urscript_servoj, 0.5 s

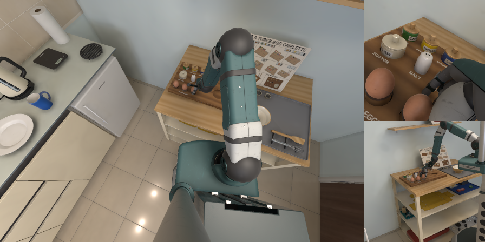R joints -12 54 111 -23 30, 589 146 919, 1 31 -95, 98 -20 -5, 35, tips 15 12 124, 15 81 126, 7 44 73. Torso joints 800. Base. Camera -2 179 1727, 39 4 -92, 10 -100 0
servoj([-0.2150, 0.9429, 1.9440, -0.4053, 0.5280])
rq_move(161)
set_thumb([0.015, 0.012, 0.124])
set_index([0.015, 0.081, 0.126])
set_middle([0.007, 0.044, 0.073])
set_torso([0.800])
set_base([0.000, 0.000, 0.0000])

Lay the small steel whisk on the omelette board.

servoj([-0.1810, 0.8061, 2.0570, -0.3831, 0.5275])
rq_move(160)
set_index([0.015, 0.082, 0.126])
set_middle([0.006, 0.044, 0.074])
set_base([0.000, 0.000, -0.0003])
